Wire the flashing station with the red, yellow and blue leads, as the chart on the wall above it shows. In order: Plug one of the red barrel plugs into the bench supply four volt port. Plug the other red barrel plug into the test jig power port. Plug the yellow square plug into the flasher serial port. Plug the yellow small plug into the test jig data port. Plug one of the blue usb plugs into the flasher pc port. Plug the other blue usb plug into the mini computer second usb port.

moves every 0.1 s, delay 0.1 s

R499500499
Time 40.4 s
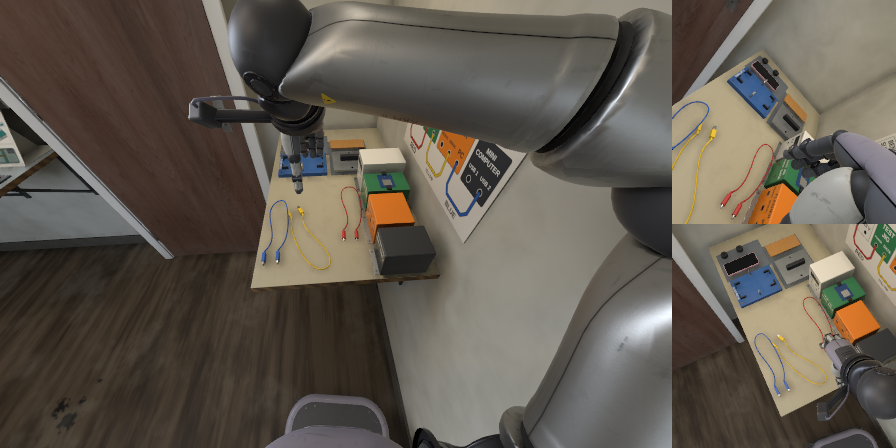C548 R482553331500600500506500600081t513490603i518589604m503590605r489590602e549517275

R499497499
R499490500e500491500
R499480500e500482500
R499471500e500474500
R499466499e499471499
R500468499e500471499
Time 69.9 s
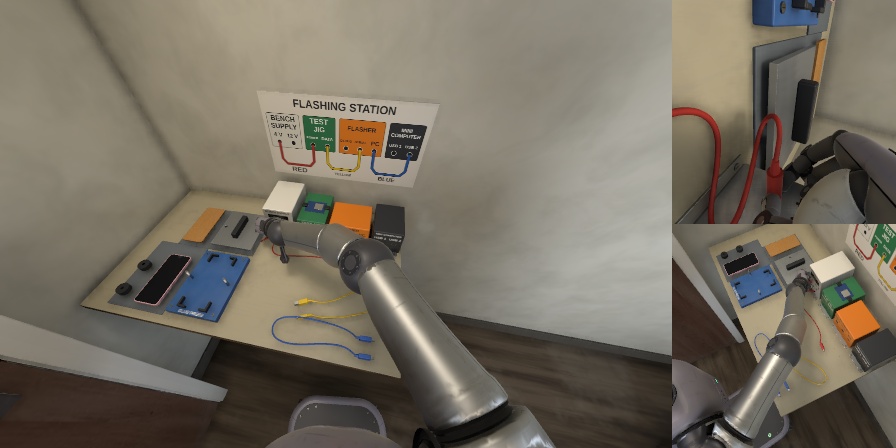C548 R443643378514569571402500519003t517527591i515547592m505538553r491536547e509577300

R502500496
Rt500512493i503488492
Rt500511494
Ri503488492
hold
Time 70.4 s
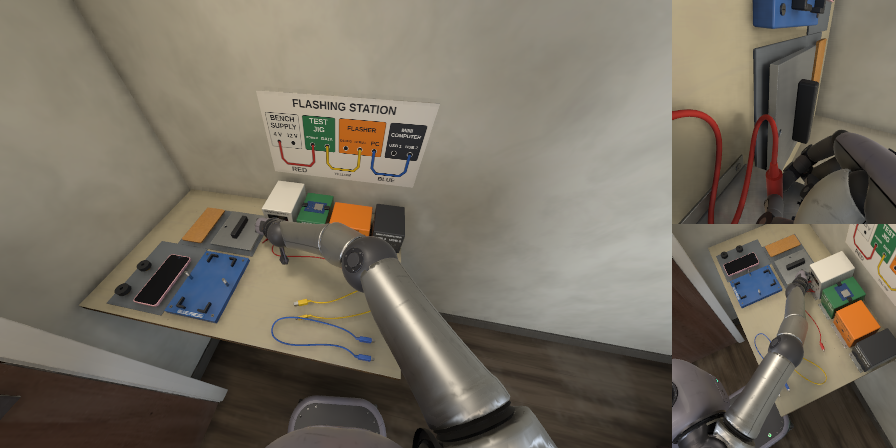C548 R443643377514569571402500520002t515528590i515548592m505538553r492536547e510577299

R501499499
Rt501510495
hold
hold
hold
hold
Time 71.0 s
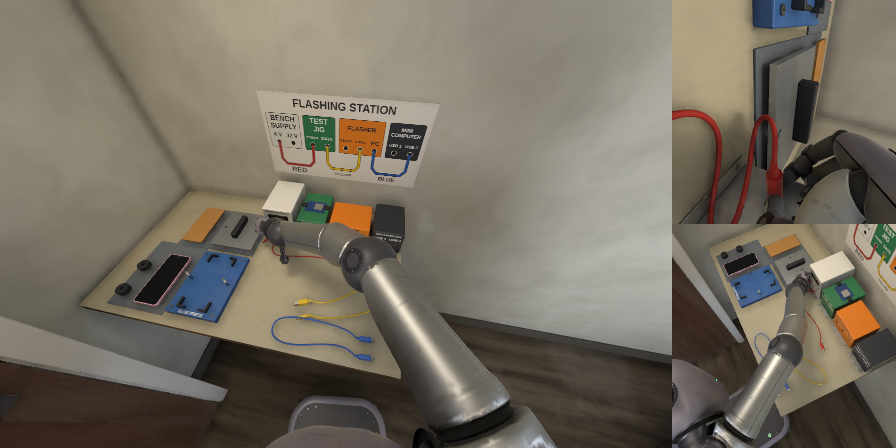C548 R443643377514569571402500520003t516528590i515548592m505538553r492536547e509577300

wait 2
Rt502510495
Rt501505498i501494497
R500500498t500499500i500501500
Rt500498500i500502500
Rt500497500i500503500
Rt500496500i499504500
Ri499506500m500499503r500499502
Rt499498500m500500505r500498505
Rt499500500m500500505r500498506
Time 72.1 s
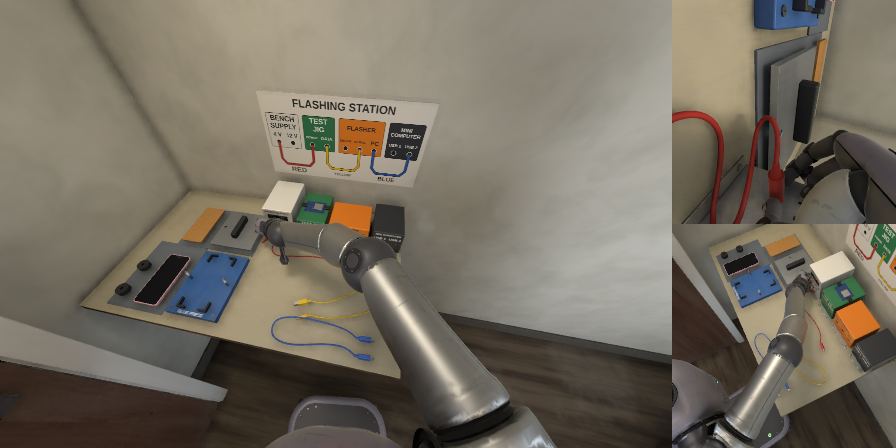C548 R443643377514569570402500520009t515524590i515553592m505538554r492535548e509577300

Ri500501499m500500505r500499505
Rm500499504r500500504
R499499500m500499504
Rr500500502
hold
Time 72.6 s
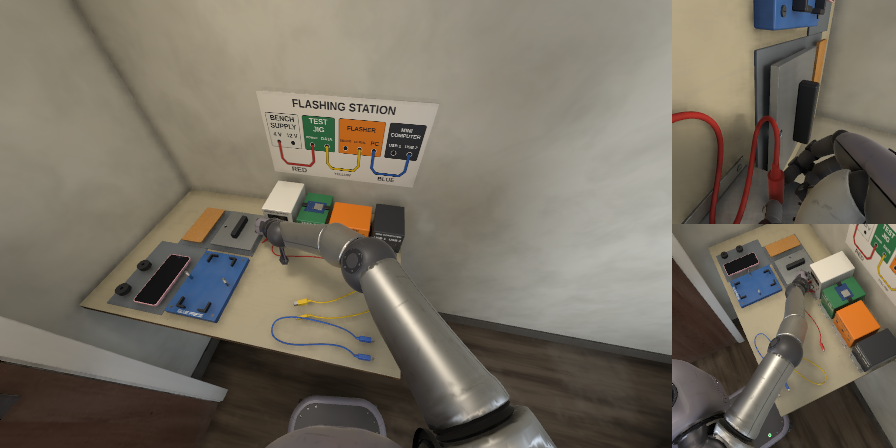C548 R443643377514569571402500520010t514524590i514555591m505537561r492534555e509577299

R500499499
R501500497
R501500493502500499500
R500501489503500499500
R499501485504500499500
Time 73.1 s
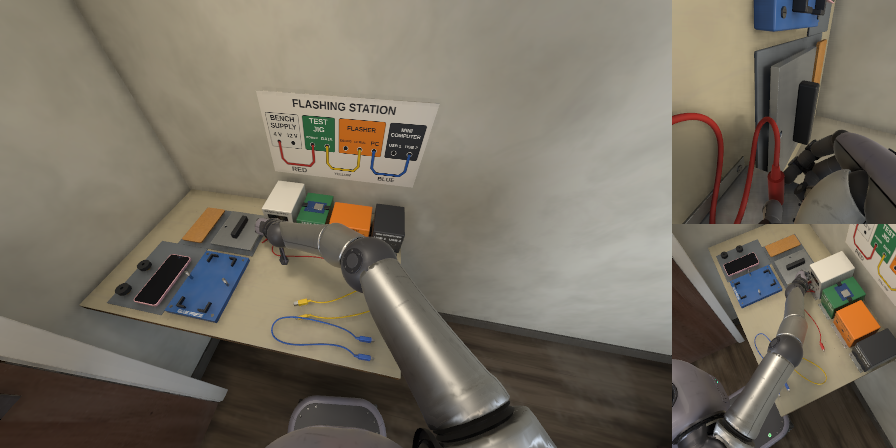C548 R443644376515569571402500520010t514524590i514555591m505537562r492534555e510577300

R499501484504500500500
R499500484504500500500
R499500488504500500500
hold
hold
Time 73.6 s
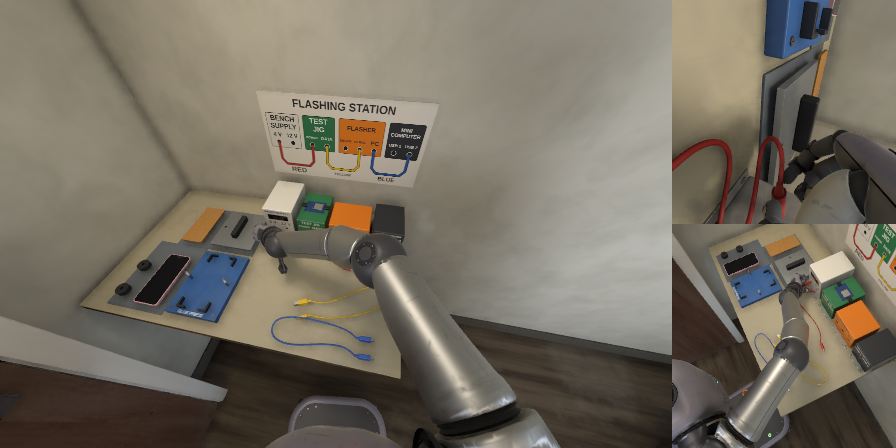C548 R442644371515565575402500520010t514524590i514555591m505537562r492534555e514577301

hold
R500499499
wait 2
Rt500505500i500495500
R500499500
Rt500504500
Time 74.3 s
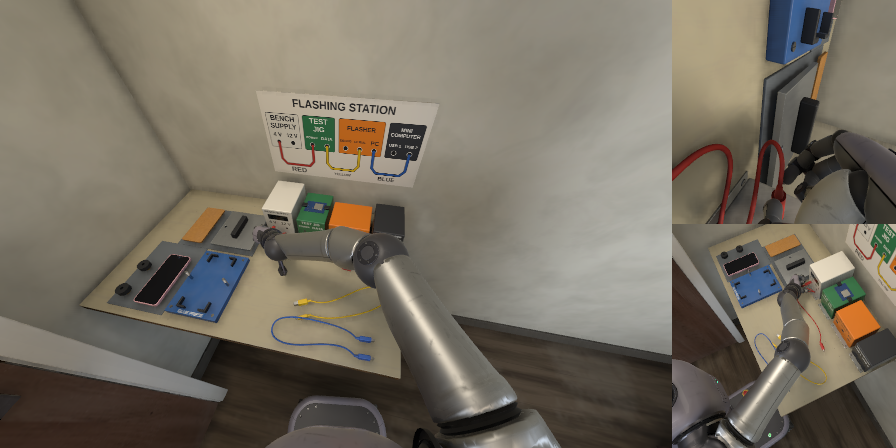C548 R442644371515564575402500520005t514527590i515552591m505537562r492534555e514577301

Ri501495500
Ri501495500
Rt500496500
Rt500498500i500499500
Rt500503498i500496498r500500499
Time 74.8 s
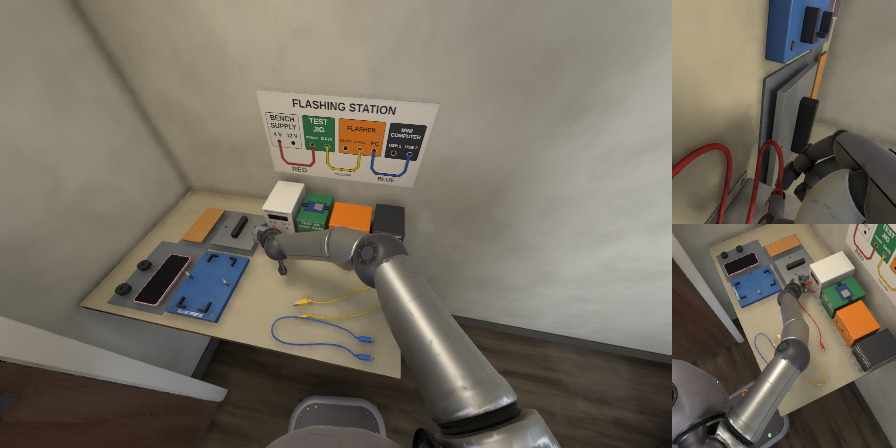C548 R442644371515564575402500520003t514526590i516548592m505537562r492534555e514577301

Rt501510496i501492495m500500497r500500497
Rt502514494i503488493
hold
Ri503488493m500500497r500500498
Rt502511494r500500498
Rt502512494i503487492m500500497r500500498
Rm500500497r500500498
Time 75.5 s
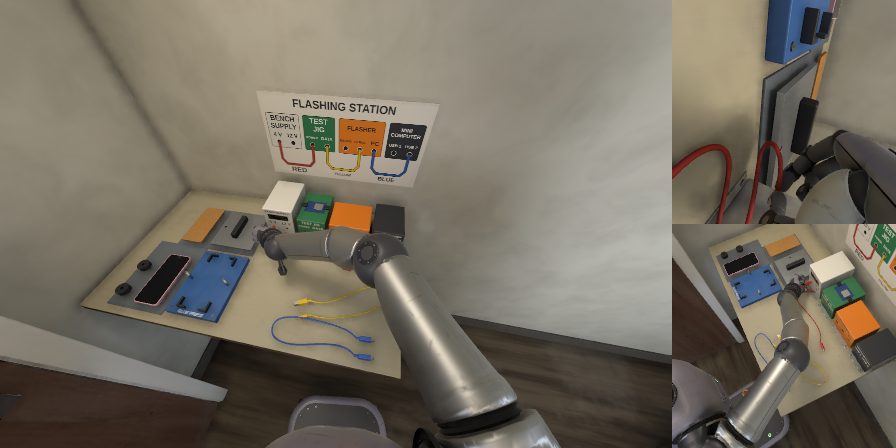C548 R442644371515564575402500520000t515531590i515546592m506537557r492534551e514577302

hold
Rm500500498r500501498
hold
Rm500501498r500501498
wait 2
R501498501t502514492i503485490r500501499
Rt503518489i504482487
Ri505481486
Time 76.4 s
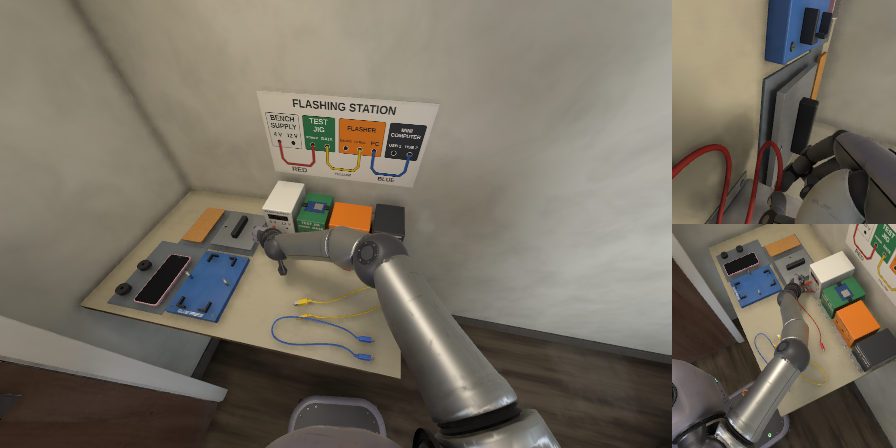C548 R442644371515564575402500520000t515531590i516546592m506538553r492536547e514577302

R501498502t503519488
R501499503i504481485
R502499505
R503499507
R503500509
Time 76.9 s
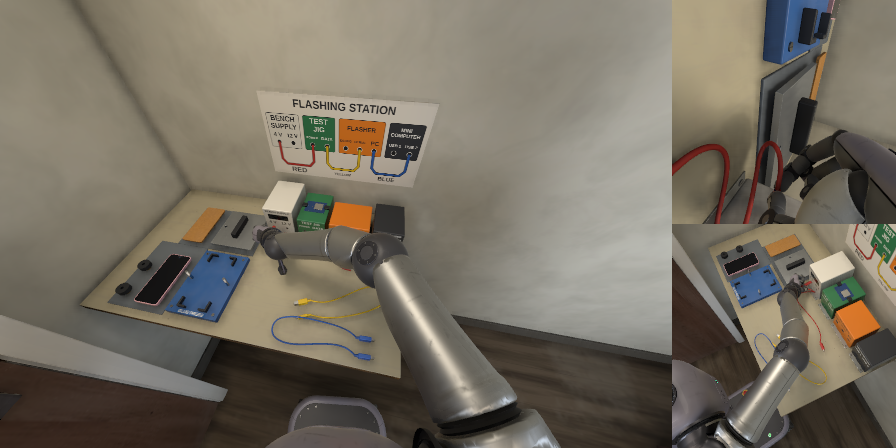C548 R442643372515565575402500519000t515531590i516546592m506538553r492536547e514577302

R504500511
R504500512
R505500512
R506500513
hold
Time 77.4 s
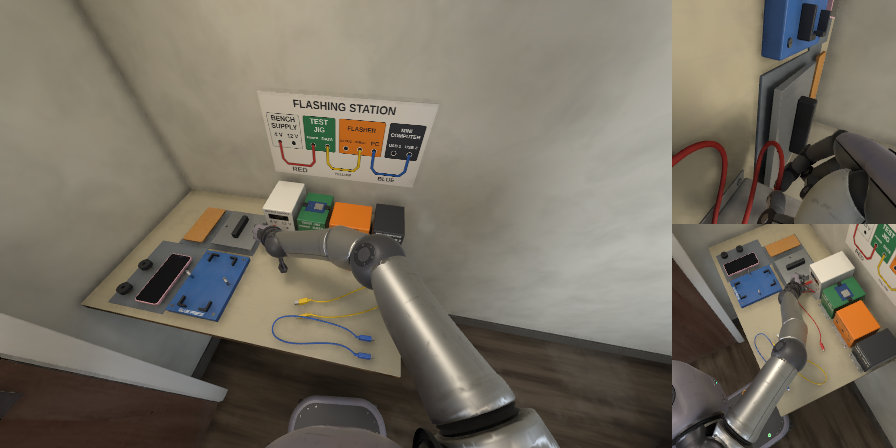C547 R442643373514565575402500519000t516531590i516546592m506538553r492536547e513577302

hold
hold
R505500509
R504500505
R503500502
R503500500
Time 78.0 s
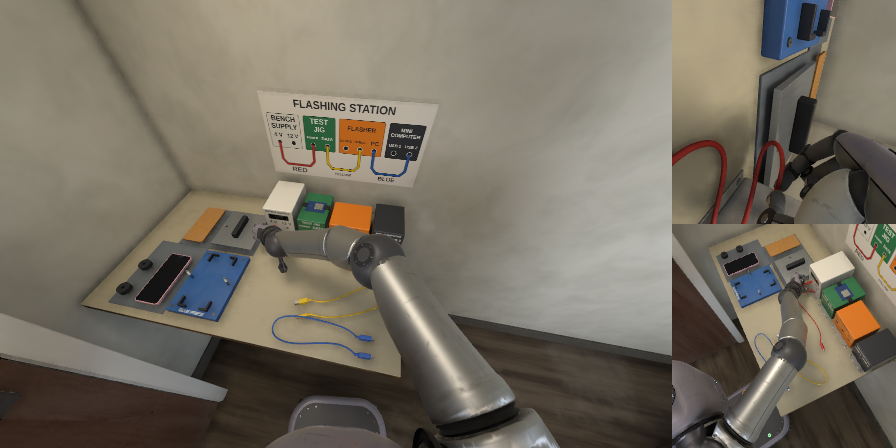C548 R442643373514564575402500519000t516531590i516546592m506538553r492536547e513577302

R502500499
hold
R502499500
hold
hold
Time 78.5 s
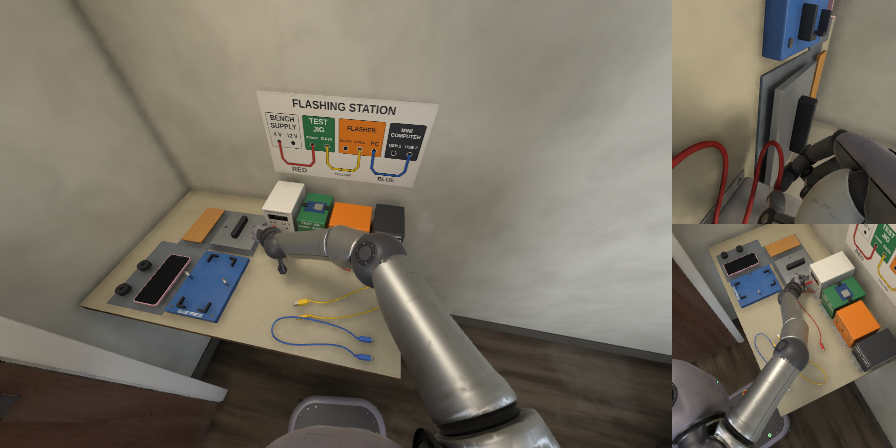C548 R442643372515564575402500520000t515531590i516546592m506538553r492536547e514576301

hold
Rt502517489i504483487m500500501
Rt500507495i501493494m500499504r500499503
Rt499495499i499507498m500498507r500500506
Rt499490501i499511499m500499505r500498508
Rt499487503i498513500
Rt500492502i499508501m500500504
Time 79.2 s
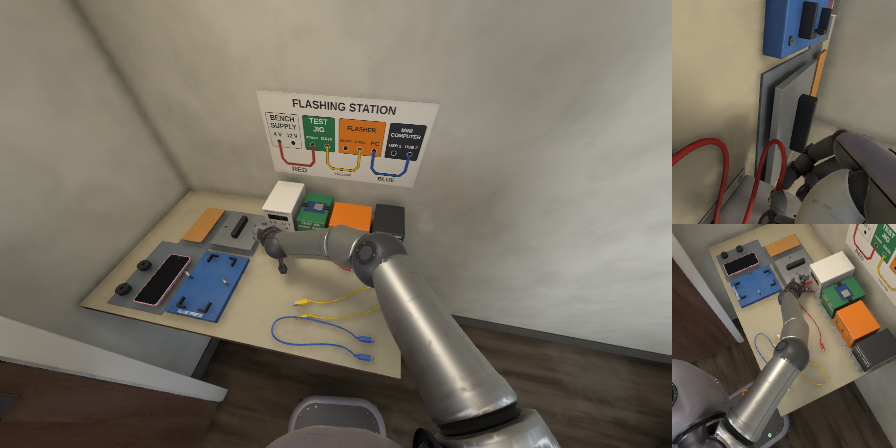C548 R442643372515564575402500520006t514526590i515553591m506536559r492535553e514576301

Rt500497500i500503500
Ri500499500
Ri500499500
hold
R499496497
R499491494
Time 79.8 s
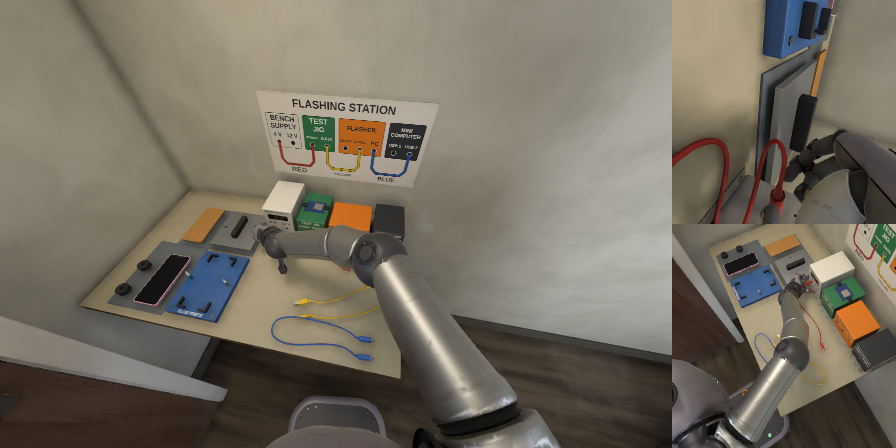C548 R442643372515564575402500520014t514520591i514558591m506536562r492534555e514576301

R498482490
R497473485e508476502
R502465483500503500500e511469502
R511459483500508500500e514463501
R526463485499516500500e519463500
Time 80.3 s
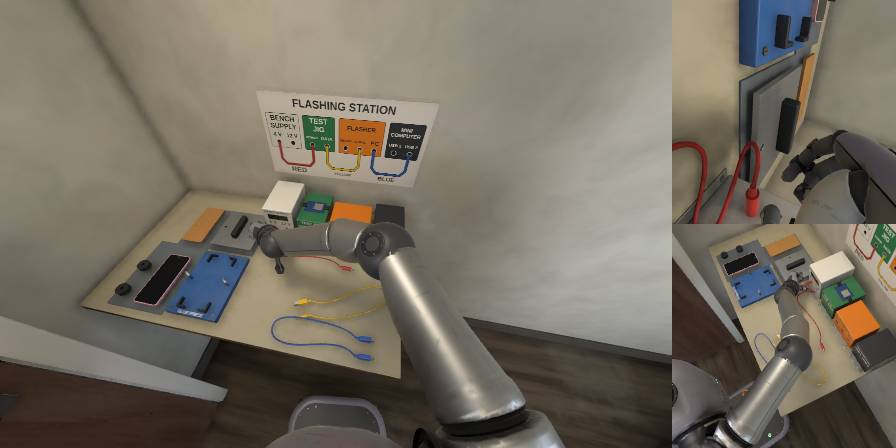C548 R442635367516564575402499521014t514520591i514558591m506536562r492534555e517567302

R541473486499523501500e522471501
R553485486499529501500
R559493485499532501500
R562497484499534501500
R562498483499534501500e520489500
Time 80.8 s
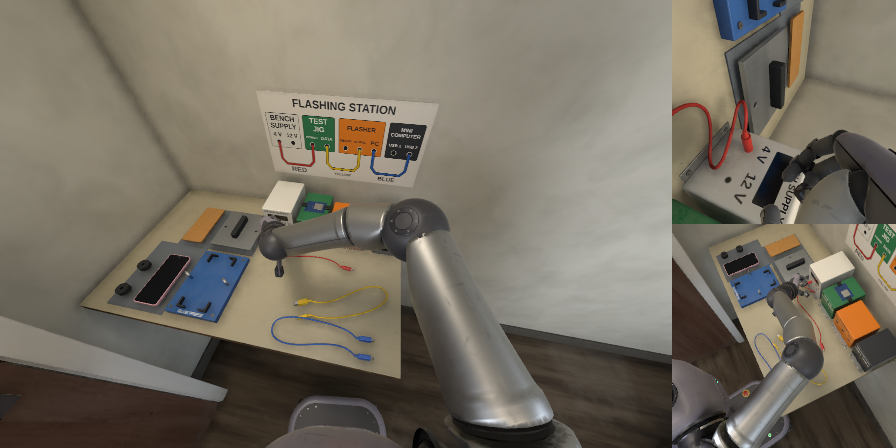C548 R460626362538566565414498552014t514521591i514558591m506536562r492534555e525557302

R562499481499534501500e520491500
R562499479499534501500e520493500
R561500477499535501500e519495500
R561500476499535501500e520497500
R560503475499535501500
